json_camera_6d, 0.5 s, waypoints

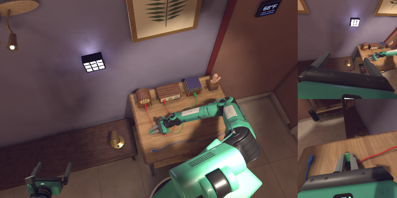R 25 228 1616, -76 46 46, -24 -86 46, 17. L -382 272 932, -1 -52 85, 100 2 3, 110. Base. Camera 2381, -5 -45 -89
{"right": {"position": [0.025, 0.228, 1.616], "rotation": [-0.606, -0.233, -0.760, -0.244, -0.856, 0.456], "gripper": 0.017}, "left": {"position": [-0.382, 0.272, 0.932], "rotation": [0.033, -0.853, -0.520, 0.999, 0.021, 0.027], "gripper": 0.110}, "base": [0.000, 0.000, 0.000]}

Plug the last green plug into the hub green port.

{"right": {"position": [0.025, 0.211, 1.591], "rotation": [-0.612, -0.284, -0.738, -0.156, -0.872, 0.464], "gripper": 0.000}, "left": {"position": [-0.382, 0.272, 0.932], "rotation": [0.033, -0.854, -0.519, 0.999, 0.022, 0.028], "gripper": 0.110}, "base": [0.000, 0.000, 0.000]}
